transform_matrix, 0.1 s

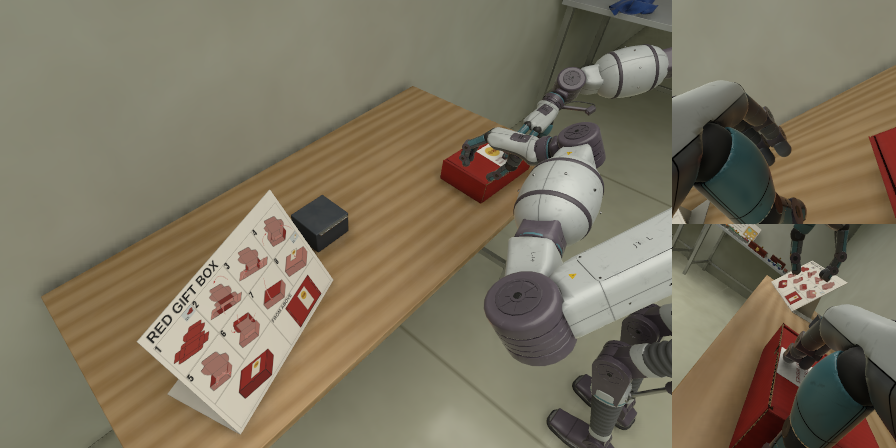R 613 -79 847, 5 40 -92, 0 92 40, 117, tips 21 -12 152, 30 123 156, 5 128 155. L 583 209 974, 41 10 -91, -88 -22 -42, 50, tips 22 -23 153, 30 -94 155, 5 -94 155. Base. Camera 144 1055 1697, 54 -43 -72, -65 -76 -4
right matrix: -0.999 -0.004 0.052 0.613 0.017 0.916 0.400 -0.079 -0.049 0.400 -0.915 0.847; gripper: 0.117; thumb: 0.021 -0.012 0.152; index: 0.030 0.123 0.156; middle: 0.005 0.128 0.155
left matrix: 0.240 -0.880 0.410 0.583 -0.971 -0.220 0.098 0.209 0.004 -0.422 -0.907 0.974; gripper: 0.050; thumb: 0.022 -0.023 0.153; index: 0.030 -0.094 0.155; middle: 0.005 -0.094 0.155
base: 0.000 0.000 0.000

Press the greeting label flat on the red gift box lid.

right matrix: -0.999 -0.004 0.052 0.613 0.017 0.915 0.402 -0.080 -0.049 0.403 -0.914 0.837; thumb: 0.021 -0.012 0.153; index: 0.030 0.127 0.154
left matrix: 0.242 -0.879 0.412 0.584 -0.970 -0.219 0.102 0.208 0.000 -0.424 -0.906 0.974; thumb: 0.022 -0.024 0.153
